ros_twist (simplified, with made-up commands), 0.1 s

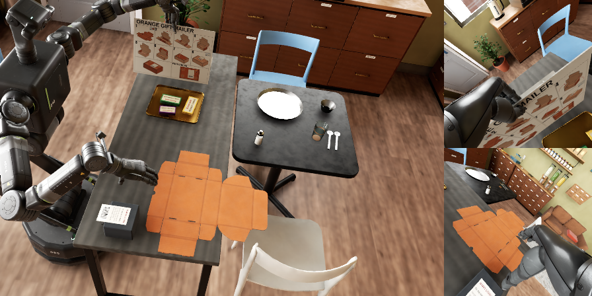R 492 -322 287, 8 12 -99, 94 33 11, 96, tips 15 -12 123, 21 106 124, 4 106 125, -13 107 122, -28 104 102. L 441 629 322, 12 -14 -98, -12 -98 13, 0, tips 16 -38 124, 21 -51 126, 4 -49 125, -12 -47 122, -28 -50 108. Base. Camera 738 -1106 1385, 2 67 -74, 99 11 13

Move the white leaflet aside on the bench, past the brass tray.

right_twist: {linear: {x: 0.002, y: 0.003, z: 0.000}, angular: {x: 0.00, y: 0.00, z: 0.00}}
right_gripper: {position: 0.096}
right_thumb: {thumb_x: 0.000, thumb_y: 0.000, thumb_z: 0.000}
right_index: {index_x: 0.000, index_y: 0.000, index_z: 0.000}
right_middle: {middle_x: 0.000, middle_y: 0.000, middle_z: 0.000}
right_ring: {ring_x: 0.000, ring_y: 0.000, ring_z: 0.000}
right_little: {little_x: 0.000, little_y: 0.000, little_z: 0.000}
left_twist: {linear: {x: 0.005, y: 0.048, z: -0.077}, angular: {x: 0.07, y: 0.00, z: 0.11}}
left_gripper: {position: 0.000}
left_thumb: {thumb_x: 0.000, thumb_y: 0.000, thumb_z: 0.000}
left_index: {index_x: 0.000, index_y: 0.000, index_z: 0.000}
left_middle: {middle_x: 0.000, middle_y: 0.000, middle_z: 0.000}
left_ring: {ring_x: 0.000, ring_y: 0.000, ring_z: 0.000}
left_little: {little_x: 0.000, little_y: 0.000, little_z: 0.000}
cmd_vel: {linear: {x: 0.000, y: 0.000}, angular: {z: 0.00}}
